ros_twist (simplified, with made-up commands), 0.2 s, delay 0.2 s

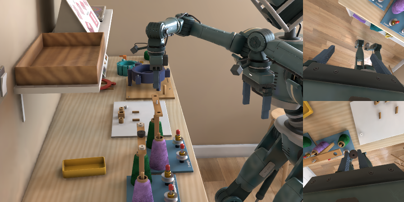R 489 -163 244, 0 0 -100, -28 -96 0, 24. L 307 286 301, 0 0 -100, 0 -100 0, 110. Base. Camera 964 1445 830, -25 -90 -36, -96 27 0

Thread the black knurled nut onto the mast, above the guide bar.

right_twist: {linear: {x: 0.075, y: 0.211, z: 0.056}, angular: {x: -0.01, y: 0.01, z: 0.67}}
right_gripper: {position: 0.018}
left_twist: {linear: {x: 0.000, y: 0.000, z: 0.000}, angular: {x: 0.00, y: 0.00, z: 0.00}}
left_gripper: {position: 0.110}
cmd_vel: {linear: {x: 0.000, y: 0.000}, angular: {z: 0.00}}
